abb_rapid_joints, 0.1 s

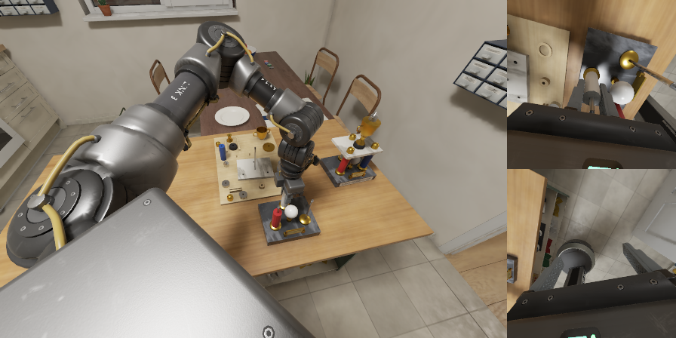R joints 127 40 -128 101 -72 25 145, 527 -352 265, 0 0 -100, 0 -100 0, 110. L joints 102 28 -121 115 -62 -1 -43, 462 211 94, 0 0 -100, -61 -79 0, 25. Torso joints 763. Base. Head 41 48. Camera 110 51 638, 51 44 -74, 65 -76 0
T_ROB_R: MoveAbsJ [126.6,39.6,-128.4,100.6,-72.0,24.6,145.5], vmax, fine, tool0;
T_ROB_R: g_MoveTo 110.0;
T_ROB_L: MoveAbsJ [102.4,27.8,-121.3,115.2,-62.4,-0.5,-43.2], vmax, fine, tool0;
T_ROB_L: g_MoveTo 25.4;
Set_torso [763.1];
Set_base [0.0,0.0,0.0];
Set_head [40.7,47.8];

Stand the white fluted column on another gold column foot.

T_ROB_R: MoveAbsJ [126.6,39.5,-128.4,100.5,-72.0,24.6,145.4], vmax, fine, tool0;
T_ROB_L: MoveAbsJ [102.3,27.8,-121.4,115.1,-62.3,-0.6,-43.2], vmax, fine, tool0;
T_ROB_L: g_MoveTo 40.4;
